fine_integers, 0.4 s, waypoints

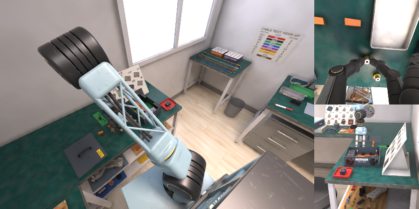R 594 110 37, 2 -5 -100, 22 -97 6, 12, tips 0 -18 176, 30 123 159, 0 18 179, -30 123 159. Camera 7 159 862, 57 -38 -73, -55 -84 0
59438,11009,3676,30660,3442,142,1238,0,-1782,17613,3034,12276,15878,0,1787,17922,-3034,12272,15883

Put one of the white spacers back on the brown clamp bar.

59447,11031,4460,30660,3445,142,0,0,-1157,17509,3034,12529,15699,0,1059,17741,-3034,12498,15717
